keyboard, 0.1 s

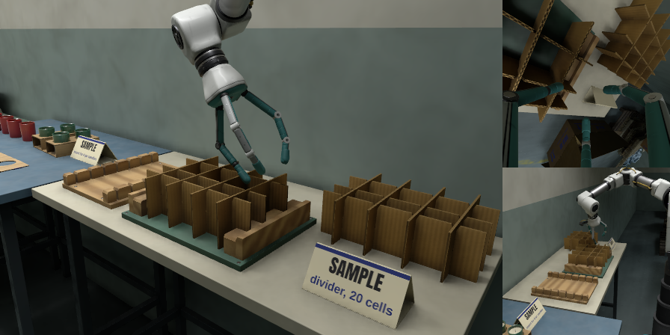R 27 229 723, 46 82 -35, 63 -58 -51, 76, tips 0 -52 199, 35 20 199, -35 20 200. Camera 380, 0 30 95, 100 -1 0

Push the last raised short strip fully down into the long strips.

> a10 r9 w3 i3 q1 j1 z7 thumb 0 6 0
